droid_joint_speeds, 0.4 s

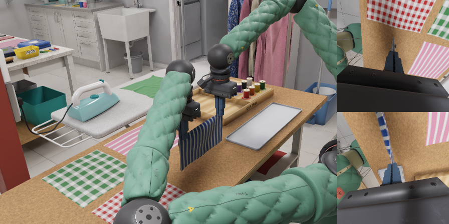R joints 136 20 -108 118 -51 72 -2, 524 84 169, 0 0 -100, 100 -6 0, 2. L joints 107 65 -78 129 113 -106 -26, 537 295 169, 0 0 -100, 100 -6 0, 2. Torso joints 445. Base. Camera -46 1071 706, 58 -70 -42, -79 -61 -5

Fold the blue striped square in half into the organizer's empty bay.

[0.00, 0.00, 0.00, 0.00, 0.00, 0.00, 0.00, 0.95, 0.00, 0.00, 0.00, 0.00, 0.00, 0.00, 0.00, 0.95, 0.000, 0.000, 0.000, 0.000]
